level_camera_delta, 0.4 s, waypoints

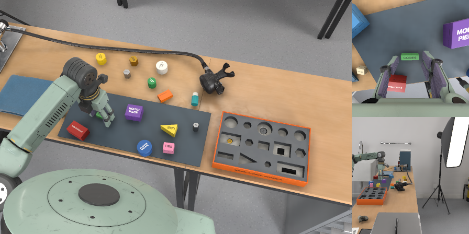R -277 968 515, 0 100 -1, 91 0 -41, 57. Camera 1000, -2 89 46, 100 2 0

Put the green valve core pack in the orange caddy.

R500500500501500500479
